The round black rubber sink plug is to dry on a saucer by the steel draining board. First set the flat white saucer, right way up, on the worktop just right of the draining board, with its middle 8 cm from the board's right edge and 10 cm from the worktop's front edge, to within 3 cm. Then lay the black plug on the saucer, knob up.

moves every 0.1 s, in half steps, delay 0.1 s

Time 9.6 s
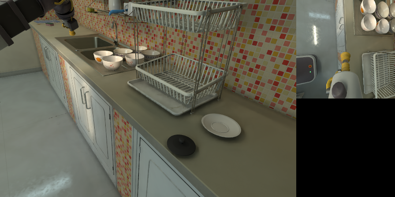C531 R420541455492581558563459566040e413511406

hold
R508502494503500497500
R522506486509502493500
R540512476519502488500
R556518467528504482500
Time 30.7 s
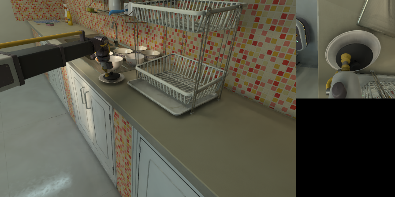C531 R446606493510599503538493592000e431558468

R501510498
hold
hold
hold
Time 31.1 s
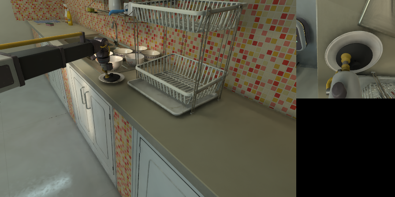C531 R446607492510599503538493592040e431559468

hold
R498490499
R499476497
R496460494507500498500
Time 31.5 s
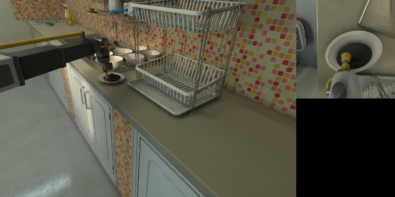C531 R446606492510599503538493592040e431557468

R495450490517500495500
R493444485524498492500
R492444480527498488500
R491444478530498487500
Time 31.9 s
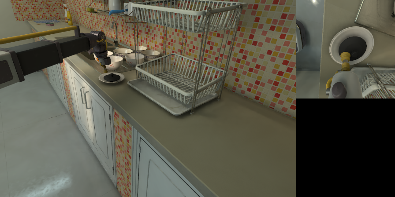C531 R445595490515597517536479591040e427549459

R490444475534500487500
R487446472536498487500
R485448469539498486500
R484452467539498486500
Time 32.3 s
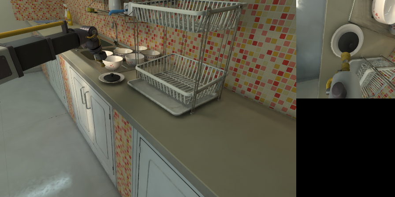C531 R442585484523589540532455583040e421544443

R484452467537500485500
R483454464537498485500
R481456464534498487500
R483464464534498489500
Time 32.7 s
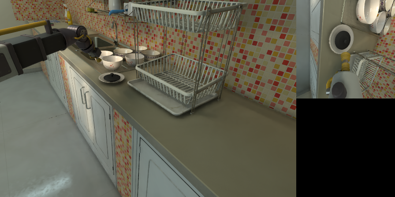C531 R439576478530574560526433569040e414542426

R485468469532500488500
R490478475527500488500
R491484482520500490500
R495492490512498496500
